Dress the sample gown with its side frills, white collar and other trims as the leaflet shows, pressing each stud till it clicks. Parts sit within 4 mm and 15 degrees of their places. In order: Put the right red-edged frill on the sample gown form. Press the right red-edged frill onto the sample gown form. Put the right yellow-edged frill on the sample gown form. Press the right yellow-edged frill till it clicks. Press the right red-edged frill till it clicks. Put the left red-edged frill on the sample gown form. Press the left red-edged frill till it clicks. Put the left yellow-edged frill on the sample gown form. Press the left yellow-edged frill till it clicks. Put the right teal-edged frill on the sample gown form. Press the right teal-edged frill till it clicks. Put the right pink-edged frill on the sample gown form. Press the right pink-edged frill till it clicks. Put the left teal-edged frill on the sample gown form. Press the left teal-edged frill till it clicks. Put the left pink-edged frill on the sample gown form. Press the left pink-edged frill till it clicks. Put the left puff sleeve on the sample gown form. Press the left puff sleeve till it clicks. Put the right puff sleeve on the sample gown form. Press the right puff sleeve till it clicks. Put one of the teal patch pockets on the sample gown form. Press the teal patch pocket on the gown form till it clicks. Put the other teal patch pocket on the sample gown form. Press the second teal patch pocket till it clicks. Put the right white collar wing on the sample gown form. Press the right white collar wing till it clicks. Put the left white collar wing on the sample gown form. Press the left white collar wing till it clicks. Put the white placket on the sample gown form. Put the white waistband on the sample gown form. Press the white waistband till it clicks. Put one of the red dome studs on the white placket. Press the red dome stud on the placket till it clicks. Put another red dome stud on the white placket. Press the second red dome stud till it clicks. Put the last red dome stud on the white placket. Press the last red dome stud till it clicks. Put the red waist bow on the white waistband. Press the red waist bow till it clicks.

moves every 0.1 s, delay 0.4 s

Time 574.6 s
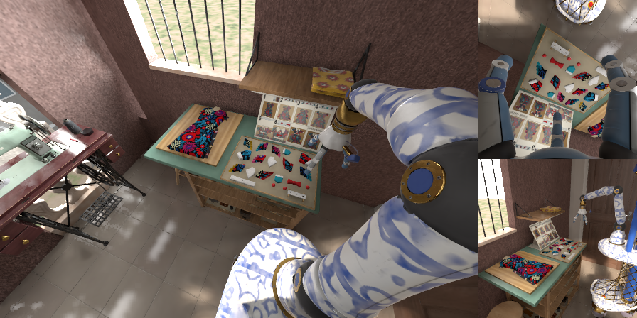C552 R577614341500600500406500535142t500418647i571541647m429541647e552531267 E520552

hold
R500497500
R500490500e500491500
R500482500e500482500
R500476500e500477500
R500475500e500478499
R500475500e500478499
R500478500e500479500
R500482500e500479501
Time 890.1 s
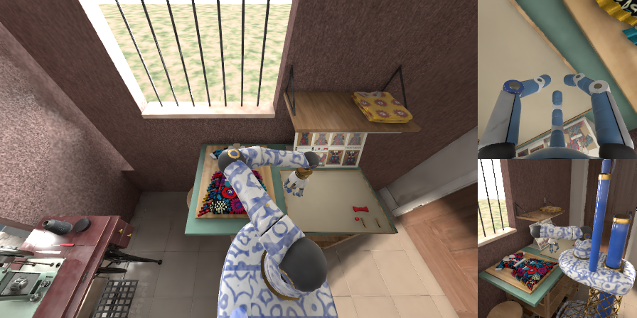C551 R575688349499600501469499595025t500479647i518510647m483510647e494608335 E500552

R558504471500495499500e560507511
R558505474500495499500e562509506
R560504477500495499500e563509501
R561505480500495499500e562510496
R561505482500495500500e562508491
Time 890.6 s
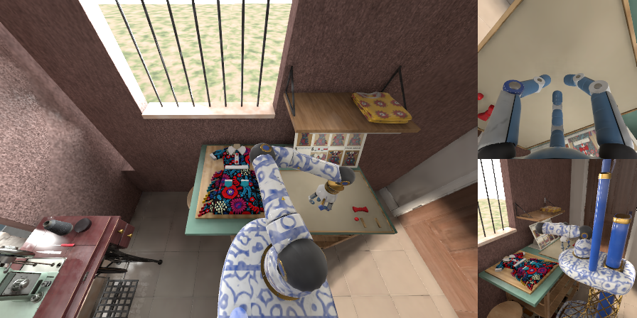C551 R601691334499600500460500592025t500479647i518510647m483510647e522613346 E500552

R558504484501496499500e558507487
R552503486501497499500e550505485
R537502491500498499500e533505488
R524502495500498499500
R511501498
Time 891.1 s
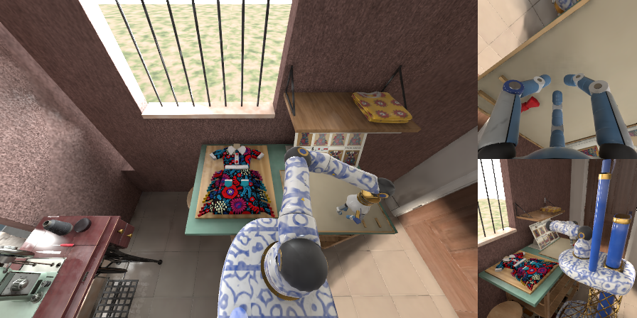C551 R635693321499600499451500587025t500479647i518510647m483510647e556617346 E500552

R504500500
hold
hold
hold
R500506501501497498500
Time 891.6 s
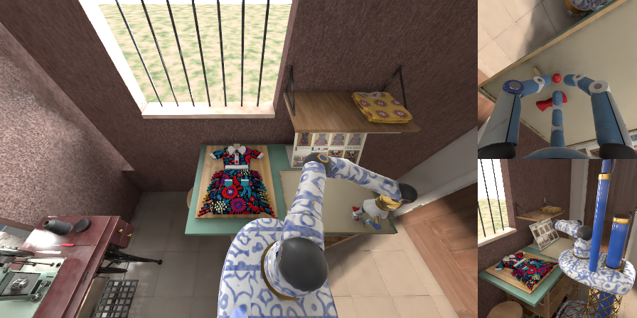C551 R649694317499600500448500585025t500479647i518510647m483510647e573619340 E500552

R500513501501494497500
R500515501501495498500
R500512500
R500507500
hold
Rm499500500
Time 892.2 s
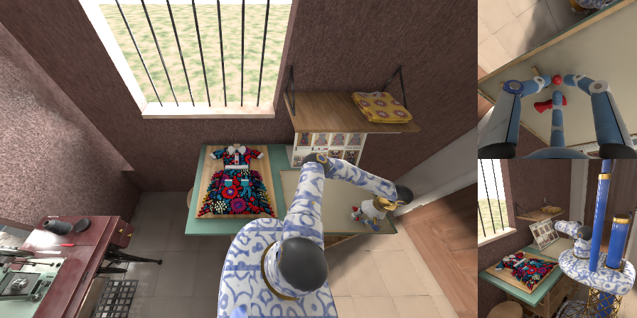C551 R650698317502600501444501583025t500479647i518510647m483510647e572620340 E500552

hold
Rt500502500i498499501m502499500
Rt500505500i497498500m504498500
Ri496498500
Rt500505500i496498500m504497500
Rt500504500i496498500m504497500
Rt500501500i499500500m501499500
R500502500t500502498i498498498m502499498
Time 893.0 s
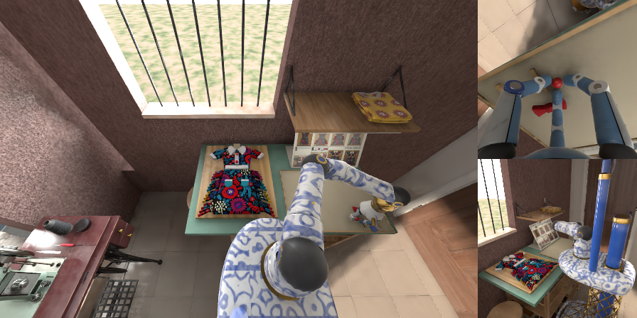C551 R650699318502600501443500582022t500481646i517510646m484509647e572621340 E500552

R500498500
R500493500t500503499i496497499m503499499e498498501
R500489500e498497501
R500488500e498497501
R500492500e498496501
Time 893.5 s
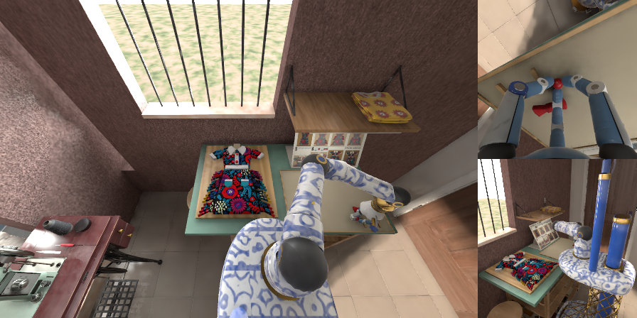C551 R650699318502600501443501582016t500484647i515509646m487507647e572621340 E500552

hold
hold
hold
R493498502
R484496504
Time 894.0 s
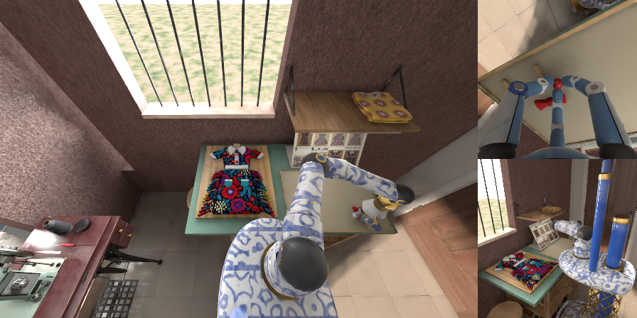C551 R650695317503600501443501582015t500485646i514508647m488507647e571620341 E500552

R468492508500501500500e470496511
R455489510e456493514
R444487512e444491514
R439486514
R439487516499501501500e438487506
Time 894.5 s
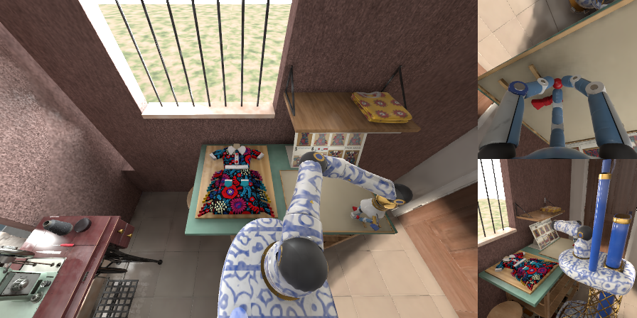C551 R646694318502600501443500582015t500485646i514508647m488507647e568619342 E500552

R438488519e435488500
R440490522i497496498
R440491526499501502500e436491490
R442493528e438494484
R442494529e441493480
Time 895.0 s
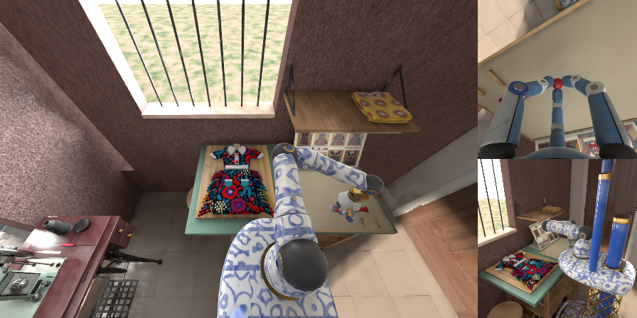C551 R619688325503600502445500583015t500485646i514508647m488507647e540614348 E500552

R441494530500501501500e442493475
R442493532e449492473
R444496534500501501500e455495472
R445497536e461495472
R446498536500501501500e468496474
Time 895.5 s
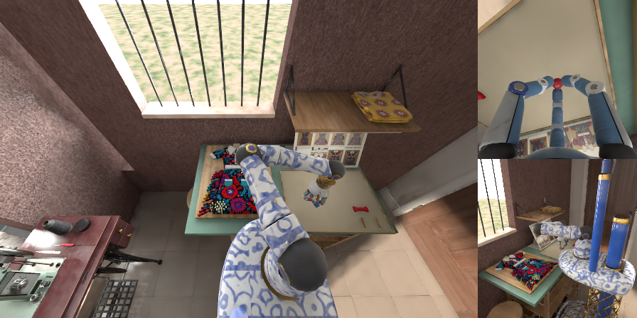C551 R588684338502600501446501584015t500485647i514507647m488507647e506609341 E500552

R446498537i496498498e473497476
R446499537500501501500e478499479
R447500538e482501482
R449500540e489501488
R450502541501501501500e495503495
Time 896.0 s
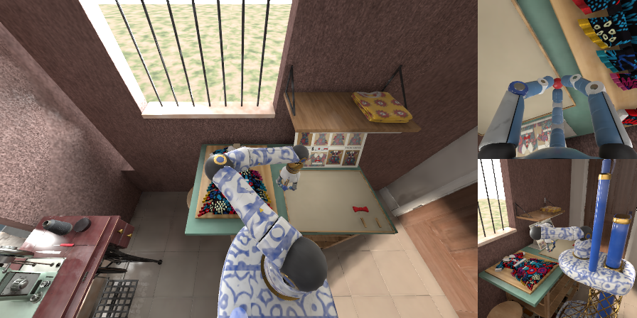C551 R559682356502600501448501585015t500485647i514507647m488507646e483607327 E500552

R452503543e500505501
R452504545e503506504
R454505545501501502500e508508509
R455504545e513506514
R457504543e516506517
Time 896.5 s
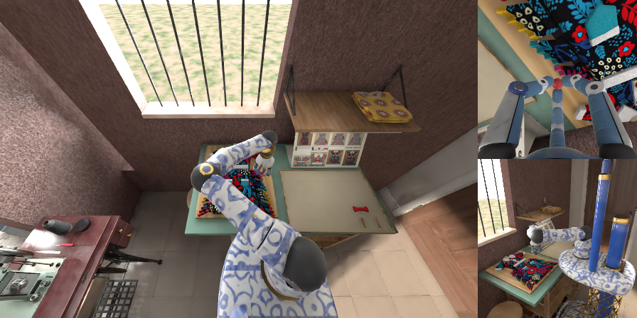C551 R531682377502600500449501586015t500485647i514508647m488507647e474608319 E500552

R462503538501500501500e517508517
R472502529
R484502518
R493501509
hold
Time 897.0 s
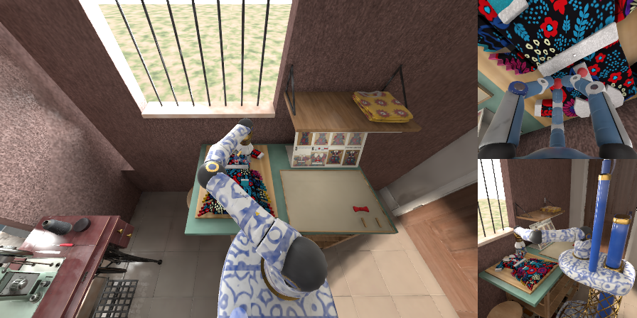C551 R507683400501600499450501587015t500485647i514508647m488507647e479611324 E500552

hold
hold
hold
hold
R500503500
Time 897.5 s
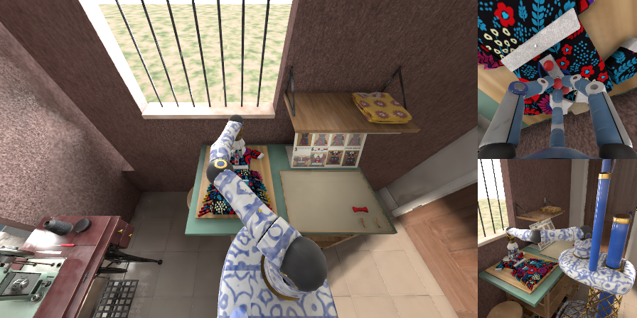C551 R498685408500600500450500587015t500485647i514508647m488507647e484614329 E500552

R500507500501500500500m501498499
R500507500
R500505500
hold
hold
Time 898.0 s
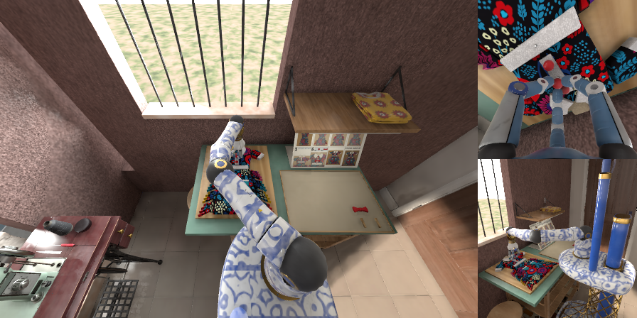C551 R498686409500600501450500587015t500485647i514508647m488507647e484614329 E500552

hold
R500500499
R500501499i496497498m502500500
R500501499
R500501499
R500501500
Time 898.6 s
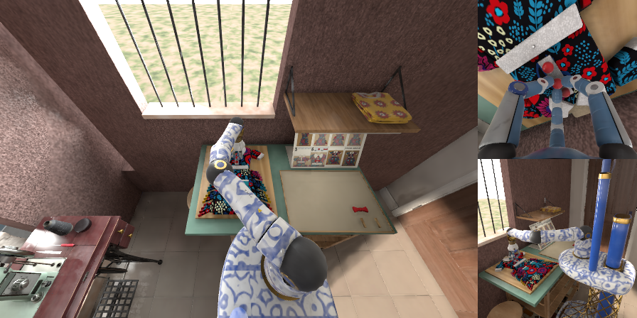C551 R498688409500600501450499587015t500485647i514508646m487507646e484615328 E500552

Ri497497498m502498498
hold
hold
Rt500501499i498499499m501500500
R500501500t500501500i499500500m500500501
